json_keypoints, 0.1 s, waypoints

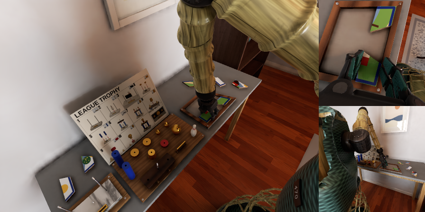R 482 -398 35, -11 -32 -94, -94 34 -1, 55. Camera 421 223 755, 35 -58 -74, -90 -44 -8
{"arm": {"points": [495.4, -359.4, 147.4, 517.8, -410.7, 34.8, 446.7, -385.4, 34.4]}}

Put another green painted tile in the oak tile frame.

{"arm": {"points": [495.3, -359.5, 147.5, 522.6, -411.8, 34.6, 441.6, -384.0, 34.6]}}
